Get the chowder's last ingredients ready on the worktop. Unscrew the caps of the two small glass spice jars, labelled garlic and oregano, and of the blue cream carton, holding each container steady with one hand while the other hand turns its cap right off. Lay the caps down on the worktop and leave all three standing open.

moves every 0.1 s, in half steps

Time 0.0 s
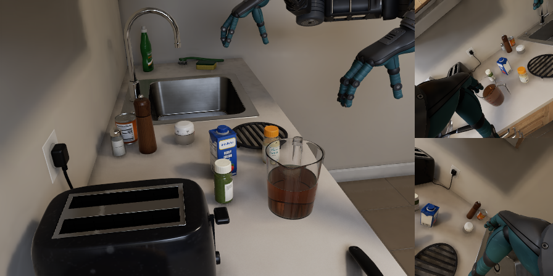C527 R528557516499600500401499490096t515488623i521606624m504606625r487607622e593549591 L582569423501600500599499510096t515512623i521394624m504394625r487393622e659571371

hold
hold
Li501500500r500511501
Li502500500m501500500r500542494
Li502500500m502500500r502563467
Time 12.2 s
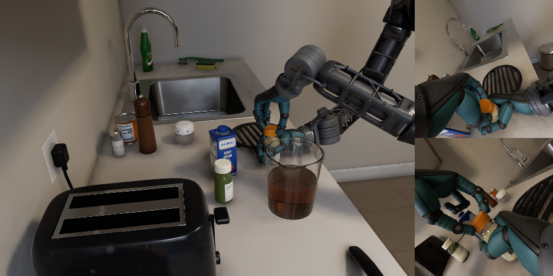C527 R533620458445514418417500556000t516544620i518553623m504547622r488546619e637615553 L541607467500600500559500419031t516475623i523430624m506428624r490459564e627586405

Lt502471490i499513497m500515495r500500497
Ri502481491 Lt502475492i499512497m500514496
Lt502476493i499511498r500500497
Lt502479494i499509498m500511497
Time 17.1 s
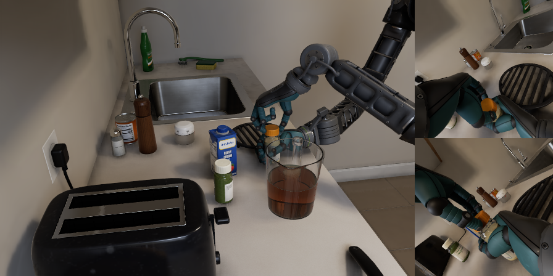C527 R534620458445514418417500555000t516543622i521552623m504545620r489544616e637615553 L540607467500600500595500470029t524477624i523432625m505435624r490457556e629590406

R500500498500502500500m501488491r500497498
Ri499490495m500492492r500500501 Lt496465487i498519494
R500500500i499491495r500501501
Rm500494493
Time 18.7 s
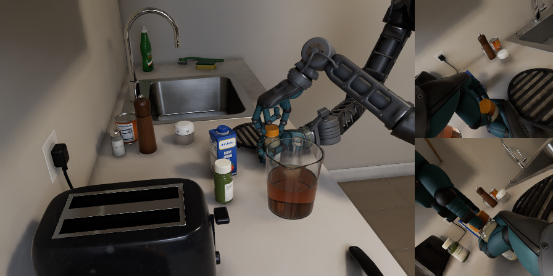C527 R534620458444514418417500556000t516544621i522553623m505536611r489544616e638615552 L540607467500600501599500511030t513477624i524432625m507432625r490457556e627593412

hold
Lt505465488i497517495
hold
L500502498498496500500t505468489i497515495m498516493
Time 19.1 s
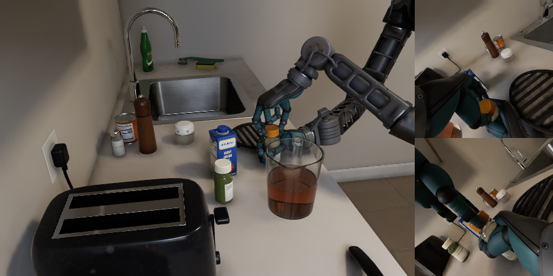C527 R534620458444514418417500556000t516544621i522553623m505535611r489544616e638615552 L540607467500600501599500515030t513477624i524432625m507432625r490457556e627593413

L500502498500468500500t505473492i498513496m499514494
L500502498500438500500t504477494i498511497m499512495
L500502500500420498500t503479495i498510498m500510496
L500502500500422498500t502481496i498509498e471494560
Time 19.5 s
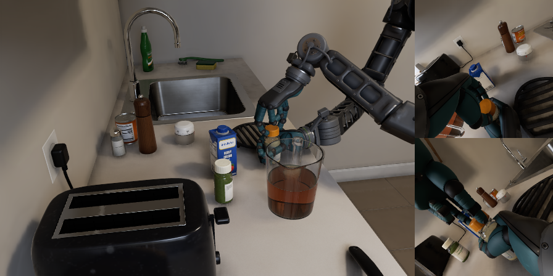C527 R534620458444514418417500556000t516544621i522553623m505535611r489544616e638615552 L540607467500600501587500549031t515478624i524432625m506433625r490457556e624593421

L500502498500442500500t502482496i498508498m500508497
L500504498498466500500t502485497i499506498m500506498
L500504498498480500500
L500504500498482500500i499506499
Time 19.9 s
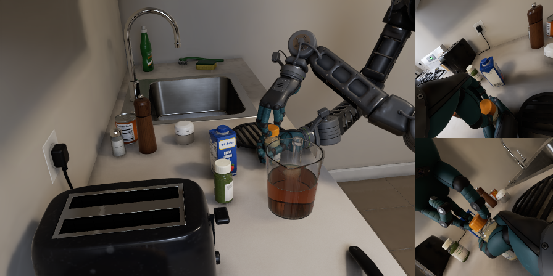C527 R534620458444514418417500556000t516544621i522553623m505535611r489544616e638615552 L540606467500600500570500572032t515479624i524432625m507433625r490457556e621592428

L500504498500482500500
L498498510500486500500e479468490
L498498512500486500500e458410442
L500502498500482498500e455394433
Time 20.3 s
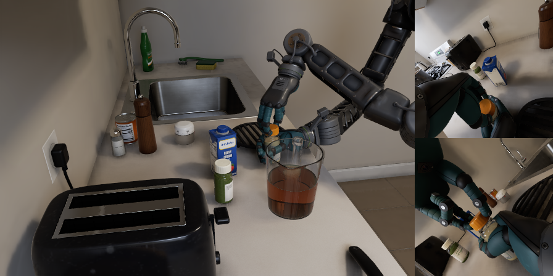C527 R534620458444514418417500556000t516545621i522554623m505535611r489544616e638615553 L540606468499600500561500579032t514478624i524432625m507431625r490457556e616584425

L502504488500478498500e472430464
L504504499503468496500e471430491
L503504505502452498500e460402505
L500504498500446498500e463398514
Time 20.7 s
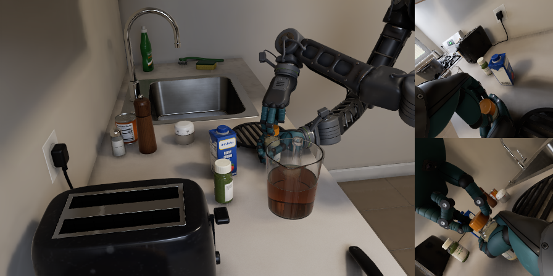C527 R534620458444514418417500556000t516545621i522554623m505535611r489544616e638615553 L540606467499600500540500592032t515478624i524432625m507432625r490457556e609566420

L500502498500464498500
hold
L502504500
hold
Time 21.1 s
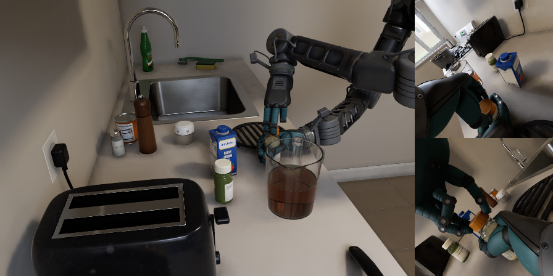C527 R534620458444514418417500556000t516545621i522554623m505535611r489544616e638615552 L540606466500600500524500597032t515479624i524432625m507432625r490457556e607559422

Lt502490499i499505499m500505499e498492498
L502504502t500498500i500501500m500501500
L501504504500502500500t500501500i500498500m500498500
L503504507t500503500i500496500m500496500e498490500
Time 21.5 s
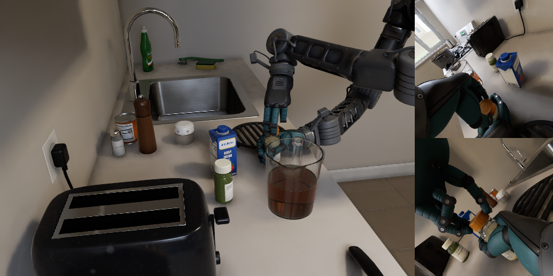C527 R534620458444514418417500556000t516545621i522554623m505535611r489544616e638615553 L540606466500600500524500597034t515480625i524431626m507431625r490457556e606558422

L503502507500516500500t500506500i500491500m500492500r500501501e498472487
L501498504500552500500t500508500i500488500m500489500r500502505e508456453
L500498500500584500500t500505500i500492500m500492500r500503506
L502500498500600500500t500501500r500502506
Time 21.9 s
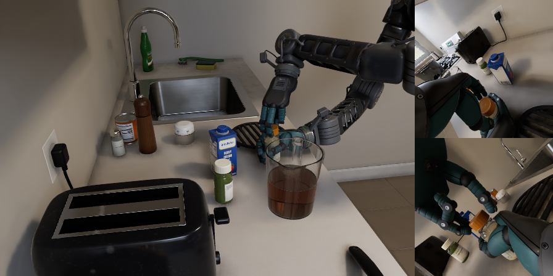C527 R534620458444514418417500556000t516545621i522554623m505535611r489544616e638615553 L541607467500600500554500584052t515487625i524419626m507421625r490459560e608552415

L502500500502604500500i499500500r500501505
L500498500502606502500r500500504
L500498498500604502500i500501500
L500498498500604502500
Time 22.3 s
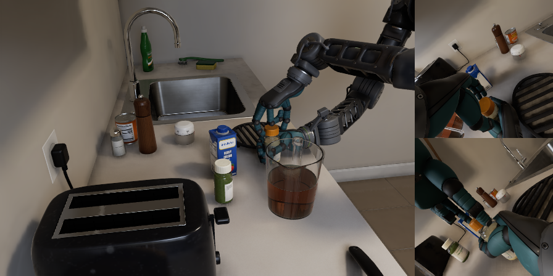C527 R534620458445514418417500556000t516545621i522554623m505535611r489544616e638615553 L541607467500600499597500526052t515487625i523419626m507420625r490460565e617551398

L500498500502602500500e542494445
L498498500502596500500
L496498499502590500500
L496498499502584502500
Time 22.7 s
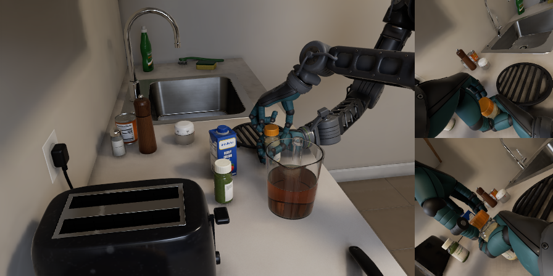C527 R534620458444514418417500556000t516545621i522554623m505535611r489544616e638615553 L541607467501600500591499459052t515487625i524420626m507420625r490460566e623550389

L498498500502580502500
L498500498500578500500
L498498500500580500500
L498498500500584502500
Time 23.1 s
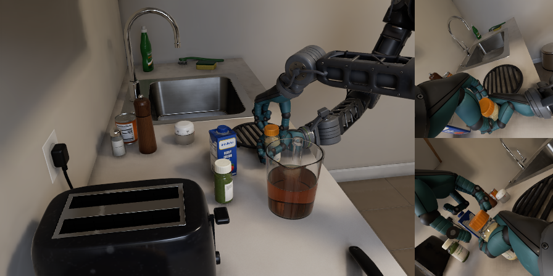C527 R534620458444514418417500556000t516545621i522554623m505535611r489544616e638615553 L541607466500600500556500417052t515487625i524420626m507420625r490460566e623552390

L500500500500590502500e467536549
L500502500500598502500
L500502502500604500500
L498500502500604502500
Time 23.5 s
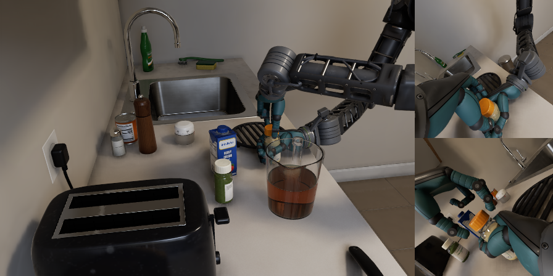C527 R534620458444514418417500556000t516545621i522554623m505535611r489544616e638615553 L541607466500600500492500400052t515487625i524420626m507420625r490460566e615558403

L498498502500580502500
L500498500500540500500
hold
hold
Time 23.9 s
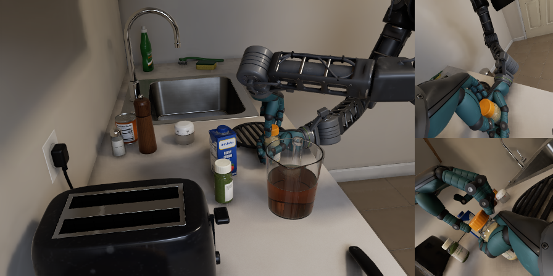C527 R534620458444514418417500556000t516545621i522554623m505535611r489544616e638615553 L541607467500600501458501409052t515487625i524420626m507420625r490460566e609557414

hold
hold
hold
L498502500
hold
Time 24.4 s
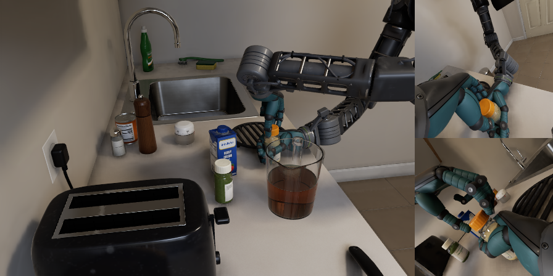C527 R534620458444514418417500556000t516545621i522554623m505535611r489544616e638615553 L541607467500600501458501409052t515487625i524420626m507420625r490460566e609557414

hold
hold
Lt500495500i500505500m500505500
hold
L500500500500498502500t500495500i500505500
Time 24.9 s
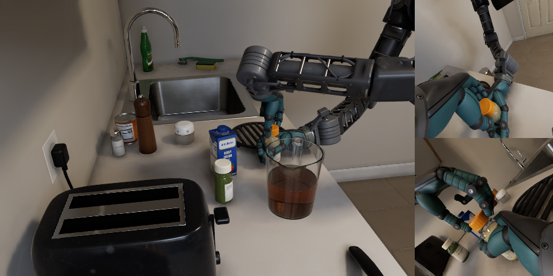C527 R534620458444514418417500556000t516545621i522554623m505535611r489544616e638615553 L541607467500600501458501409045t515483625i524423626m507423625r490460566e609557414

Lt500496500i500506500m500504501e501492492
L500500498500498500500t500496500i500506500m500504501
L500498500500492500500t500496500i500506500m500505500
L500498500500458500500t500495500i500506500m500506500
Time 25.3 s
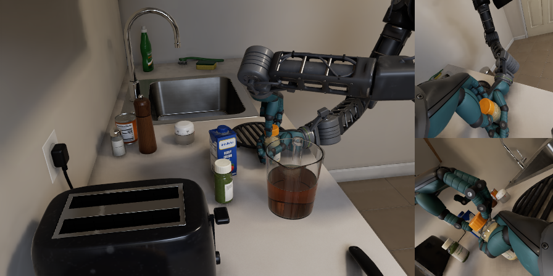C527 R534620458444514418417500556000t516545621i522554623m505535611r489544616e638615553 L541607467500600500460500408035t515479625i524430626m507428626r490460566e609556412

L500498498498420498500t500499500i500502500m500502500
L501498496500400498500t501493499i499503499m499503499
L500498498502396500500t503488497i499505498m499505497r500500497e554490414
L502498500502402500500t503485496i499507498m499508497
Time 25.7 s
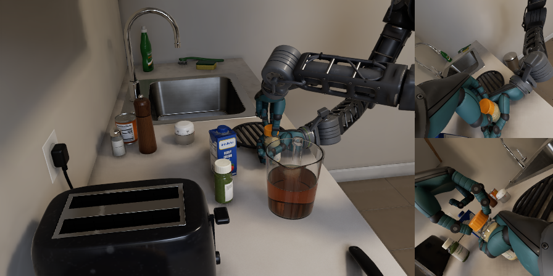C527 R534620458445514418417500556000t516545621i522554623m505535611r489544616e638615553 L541607466500600499521499402033t514477624i524431626m506429626r490460565e619557396

L502496500502410500500i499508498r500500497
L500496502502414500500i498510498m500509497r500500497
L500496502502416500500
L500496500502418500500r500500497e505494493
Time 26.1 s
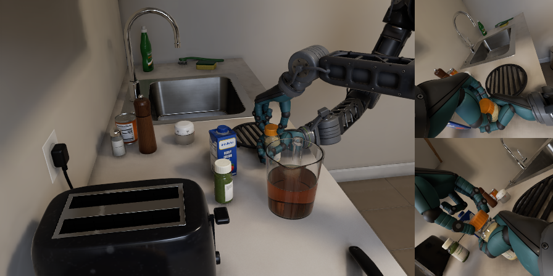C527 R534620458444514418417500556000t516545621i522554623m505535611r489544616e638615553 L541607467500600500569500427031t514476624i524431626m506429625r490460561e624552389

L500496500500416500500
L500498500500410500500m500509498r500499497
L498496500500404500500
L498496500500400500500
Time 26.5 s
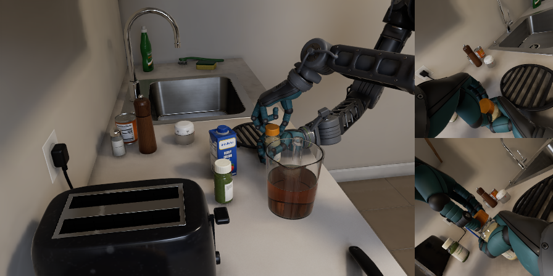C527 R534620458444514418417499556000t516545621i522554623m505535611r489544616e638615552 L541606467500600500599500487031t515476624i524430626m506429626r490459558e622553391

L500496502500396500500r500499498e455504561
L500496502500394500500
L500496500500394500500
L500496500500394498500e456508586
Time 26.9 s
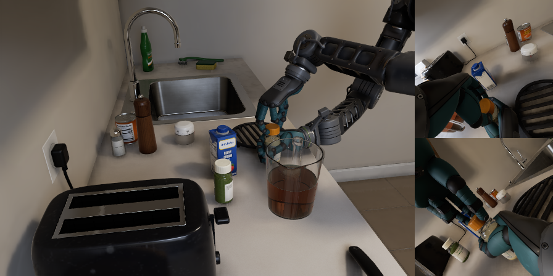C527 R534619458444514418417499556000t516545621i522554623m505535611r489544616e638615552 L541606467500600501582500557032t515477624i524431626m506429626r490458556e613555405

L500496502500394498500
L500498502498396498500e461480593
L502502502498422498500t500485497m500507497r500499500e474468564
L500498500498462500500
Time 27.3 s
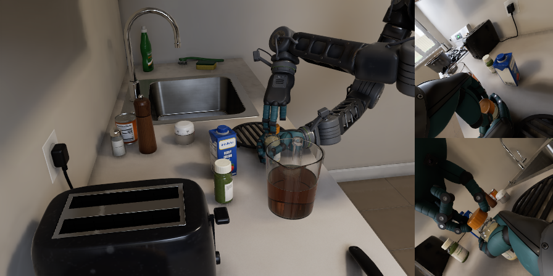C527 R534620458444514418417500556000t516545621i522554623m505535611r489544616e638615553 L541605467500600500527500596032t516477624i524431626m506430626r490458556e606552422

L500500498500490500500
hold
hold
hold
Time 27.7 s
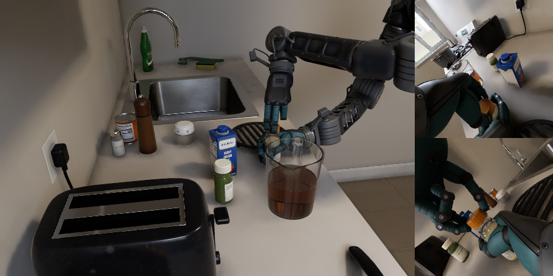C527 R534620458444514418417500556000t516545621i522554623m505535611r489544616e638615553 L541605467500600500523500597032t515477624i524431626m506430625r490457556e605552422

Rt501513495i499492496m500497497 L496476501500504500500e496468501
Rt500505498i500497499m500499499r500499500 L489454506500510500500e496438499
Rt500498500i500501500m500501500r500501500 L474456512500522502500e495436505
Rt499496500i500504501m500503501r500503500 L464482518500532500500e496466511
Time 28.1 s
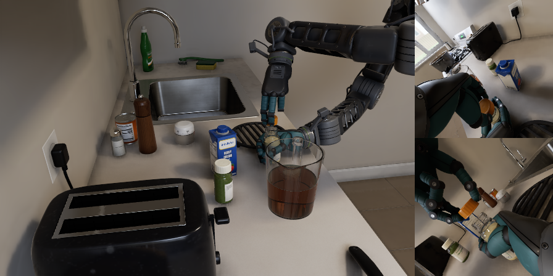C527 R534620458444514418417500556000t517544621i522555623m505536611r489544617e638616553 L538599468500600500530500595032t515477624i524432626m506430625r490457556e604543423

Rt499495500i500505500m499505501r500504500 L460504519500538500500e499488508
Rt498481502i501517501m500523508r499525504 L460518519500540500500
Rt498462502i501528502m501535512r499536504 L465522516500540502500
Rt498465502i501529502m501536511r499531504 L469524515500540500500
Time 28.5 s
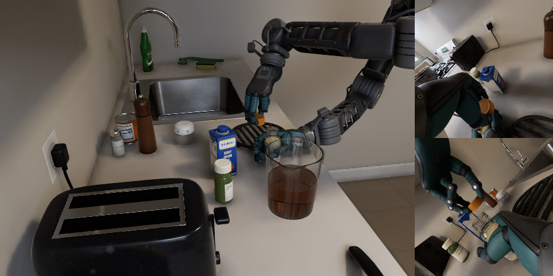C527 R534620458444514418417500556025t516525624i523573625m506557619r488568621e638615553 L530601472500600500555500584032t515477624i524432626m506430625r490457556e604542425

Rt499479501i499516501m498530506 L469528515500540500500
Ri498506500m498519502r500511500 L465532516502540502500
Rt500499500i498500500r500507500 L464534518502540502500
Rm499504500 L463534516500540502500
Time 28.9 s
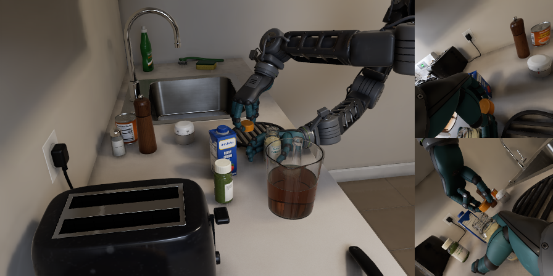C527 R534620458444514418417500556069t515504624i521589626m504587625r488588622e638615553 L523607475500600500576500565032t515477624i524432626m506430625r490457556e604545424

L462534518500540500500
L460534517500540500500
Rm500501500 L462534518502538502500
L462534518502538502500
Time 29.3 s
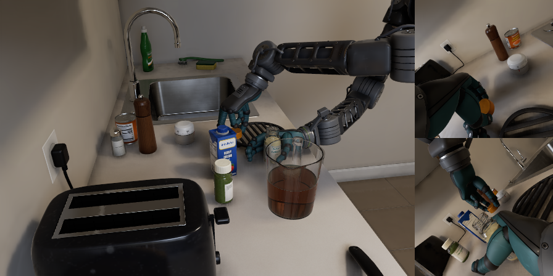C527 R534620458444514418417500556069t515505624i521589626m504589625r488589622e638615553 L515614479500600500591500541032t515477624i524432626m506430625r490457556e604549427

L462534518502540502500
L460534517500540500500
L463534516500538502500
L465534516502538502500
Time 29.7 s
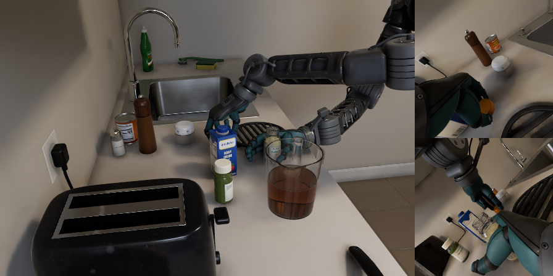C527 R534620458444514418417500556070t515504624i521589626m504589625r488589622e638615553 L508621482500600500599500514032t515477624i524432626m506430625r490457556e604554431

L469530515502534502500
L474524512500526500500
L484512507500516500500t500485497m500507498
hold
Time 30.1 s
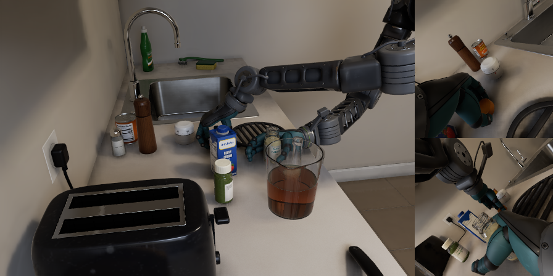C527 R534620458444514418417500556070t515504624i521589626m504589625r488589622e638615553 L502626485500600500600500495032t514478624i524432626m506430625r490457556e604558438

L500500500500500502500
hold
hold
hold
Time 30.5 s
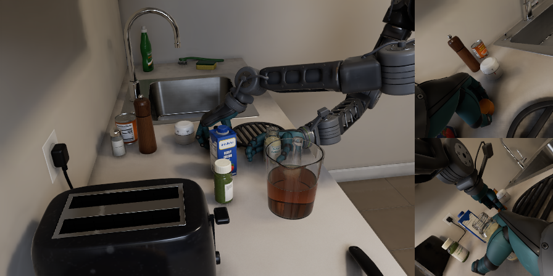C527 R534620458444514418417500556070t515504624i521589626m504589625r488589622e638615553 L502626485499600500600501495032t513478624i524432626m506430625r490457556e604559437

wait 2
L500498500
hold
Lt503485497
hold
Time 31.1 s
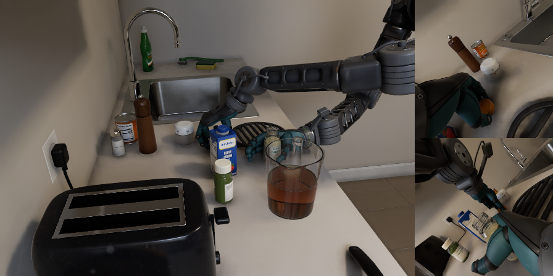C527 R534620458444514418417500556070t515504624i521589626m504589625r488589622e638615553 L502626485499600500600501495032t514478624i524432626m506430625r490457556e604558437

hold
L500502500
L500506500
L500510500
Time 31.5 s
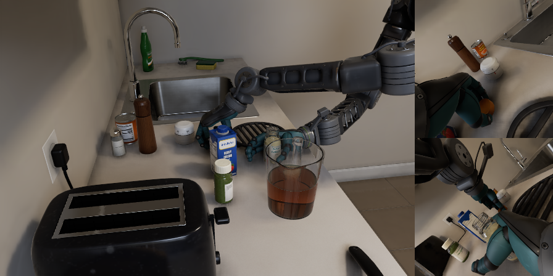C527 R534620458444514418417500556070t515504624i521589626m504589625r488589622e638615553 L502627485499600500600501495032t514478624i524432626m506430625r490457556e604559437

L500510502
L500510502
L500510500
L500510498
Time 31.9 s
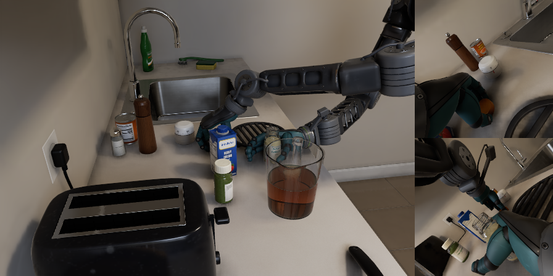C527 R534620458444514418417500556070t515504624i521589626m504589625r488589622e638615553 L502628485499600500600501495032t515478624i524432626m506430625r490457556e604560438

L500512498
L502500500
L502498500
hold
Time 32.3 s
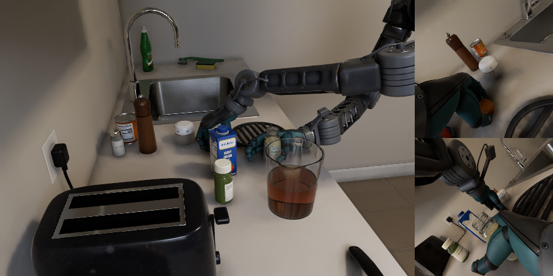C527 R534620458444514418417500556070t515504624i521589626m504589625r488589622e638615553 L502628485499600500600500495032t515478624i524432626m506430625r490457556e604560438

hold
hold
hold
R508496512e498502520 Lt500492499i499504499m500503499
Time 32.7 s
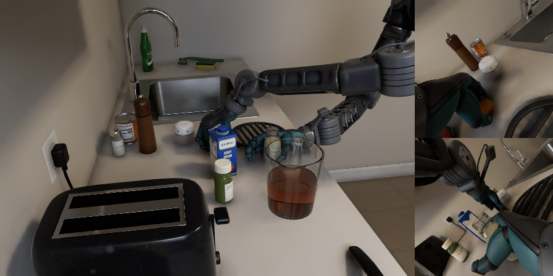C527 R534620458444514418417500556070t515504624i521589626m504589625r488589622e638615553 L502628485499600500600501495032t515478624i524432626m506430625r490457556e604560439

R516490525e502506537 Lt500501500i500501500m500501500
R524486537e503508551 L502502500t500502500i500498500m500498500
R527486539e509510552 L502496500500498500500t500504500i500496500m500496500
R531484544e517512552 L500470498t501509500i500487500m500489500r500501502
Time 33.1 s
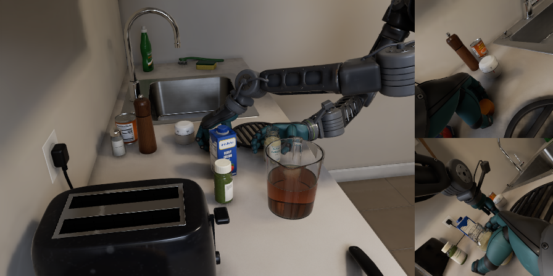C527 R538617464444514418417500556070t515504624i521589626m504589625r488589622e638617562 L503628485500600500600500495037t514481624i524430626m506428625r490457556e604560438

R532484546e523512551 L498438498t501510500i500487500m500489500r500502506
R532478546e521508551 L500412490t500506500i500491500r500503507
R527470541 L501400482r500502506
R517456528498498500500 L503394474r500500504
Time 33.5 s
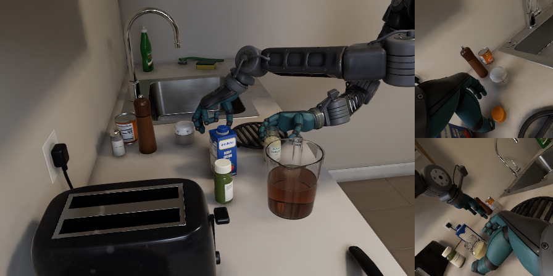C527 R544613474444514418417500556070t515504624i521589626m504589625r488589622e643619572 L502613483499600500600501496057t515489624i524417626m506417625r490460563e603552432

R508448512498496502500 L501394470500502498500r500500503
R502442502498494502500 L502400456e508452457
R499444496 L502414441e511456451
R495448493498496502500 L506444420
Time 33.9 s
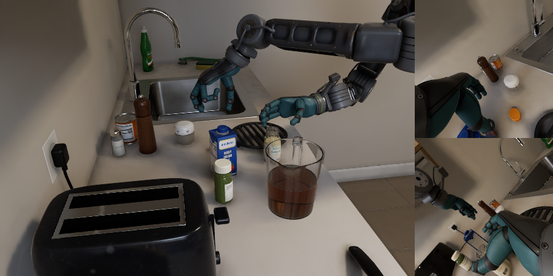C527 R545600475447513416415500553070t515504624i521589626m504589625r488589622e640618575 L503591472500600500600500495057t515489624i524417626m506417625r490460566e604543423

R494454489498494502500 L505472403
R492464486496490501500e470488507 L505498391
R493470484495486503500e470486511 L505508391500502500500
R489478484493482503500e481490507 L506512397
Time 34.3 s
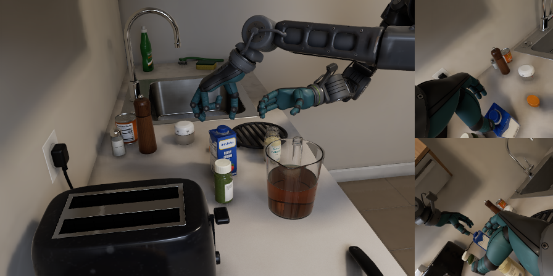C527 R544593472454509412411500546070t515504624i521589626m504589625r488589622e635615576 L504590451500600500600500494057t515489624i524417626m506417625r490460566e609543410

R489482482493480503500e483490505 L505512403
R489484480491480503500 L505512414
R489484482493480503500 L504510423
R489490482493482503500 L503506436
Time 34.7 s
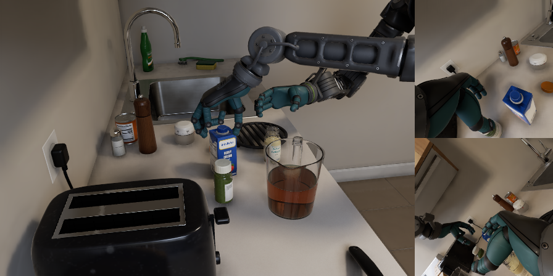C527 R543590468465504406406501535070t515504624i521589626m504589625r488589622e631612577 L505592435500600500600500494057t515489624i524417626m506417625r490460566e614545400

R491490484495486503500 L502506445
R493492484495488503500 L502506456e509498485
R492492486496488501500 L502506466e506496489
L501502482500502500500
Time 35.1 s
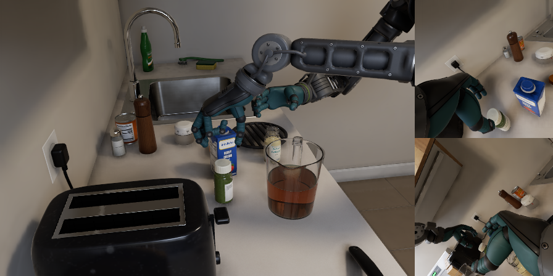C527 R541588464475500403403500525070t515504624i521589626m504589625r488589622e627610577 L506593425500600500600500494057t515489624i524417626m506417625r490460566e617545397

L501502494
R502500500
hold
hold
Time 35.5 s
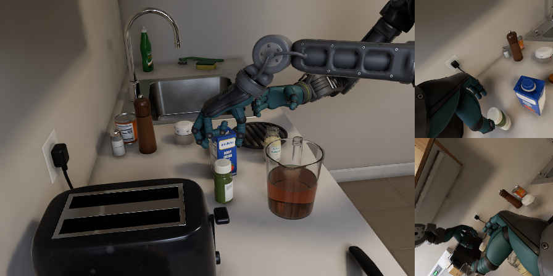C527 R541587464475500403403500525070t515504624i521589626m504589625r488589622e626609577 L506593425500600500600500493057t515489624i524417626m506417625r490460566e617545397

hold
L500522500
L500544500
L502556498
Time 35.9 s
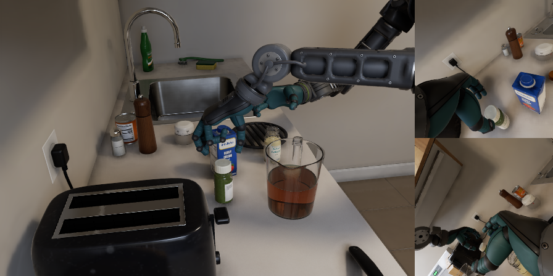C527 R541587464475500403403500525070t515504624i521589626m504589625r488589622e626609577 L506599425500600500600500493057t515489624i524417626m506417625r490460566e617547397

L500548500
L500540500
L500530500
L500518500
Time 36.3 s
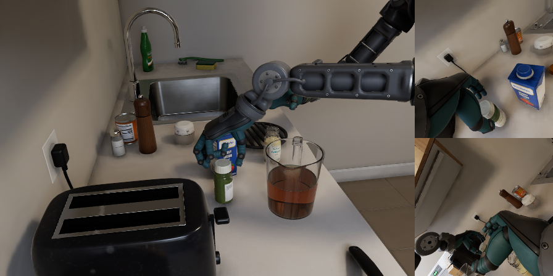C527 R541587464475500403403500525070t515504624i521589626m504589625r488589622e626609577 L506606425500600500600500493057t515489624i524417626m506417625r490460566e617551397

hold
hold
hold
Lt500495500i500504500m500505500
hold
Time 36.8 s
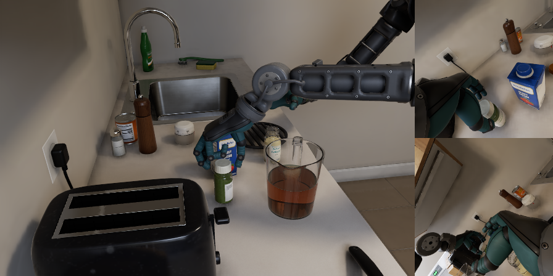C527 R541587464475500403403500525070t515504624i521589626m504589625r488589622e626609577 L506607425500600500600500493052t515487624i524419626m506420625r490460566e617551397

Lt500495500i500505500m500505500
Lt500496500i500505500m500505500
Lt500496500i500506500m500505500
Lt500496500i500506500m500505500
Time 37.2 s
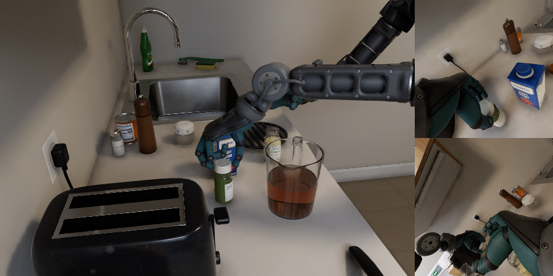C527 R541587464475500403403500525070t515504624i521589626m504589625r488589622e626609577 L506607425500600500600500493041t515482624i524426626m506426625r490460566e617551397

Lt500496500i500506500m500505500
Lt500496500i500506500m500505500
Lt500496500i500506500m500502500
Lt500501500i500507500m500499500
